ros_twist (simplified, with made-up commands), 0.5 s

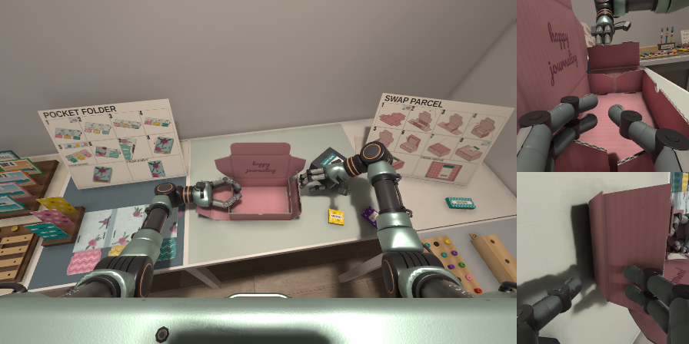R 507 -174 884, 0 71 -71, 0 71 71, 43, tips 0 -31 145, 12 29 146, -12 31 147. L 490 75 872, 12 -99 -10, -98 -10 -16, 10, tips 0 14 146, 12 -13 147, -12 -13 147. Base. Head 0 56. Camera 122 0 1545, 56 0 -83, 0 -100 0

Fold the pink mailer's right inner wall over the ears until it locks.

right_twist: {linear: {x: -0.001, y: 0.109, z: -0.014}, angular: {x: -0.15, y: 0.00, z: 0.00}}
right_gripper: {position: 0.052}
right_thumb: {thumb_x: 0.000, thumb_y: -0.004, thumb_z: 0.000}
right_index: {index_x: 0.000, index_y: 0.005, index_z: 0.000}
right_middle: {middle_x: 0.000, middle_y: 0.008, middle_z: 0.000}
left_twist: {linear: {x: 0.000, y: 0.000, z: 0.000}, angular: {x: 0.00, y: 0.00, z: 0.00}}
left_gripper: {position: 0.012}
left_thumb: {thumb_x: 0.000, thumb_y: 0.000, thumb_z: 0.000}
left_index: {index_x: 0.000, index_y: 0.000, index_z: 0.000}
left_middle: {middle_x: 0.000, middle_y: 0.000, middle_z: 0.000}
cmd_vel: {linear: {x: 0.000, y: 0.000}, angular: {z: 0.000}}
head: {pan: 0.00, tilt: 0.00}
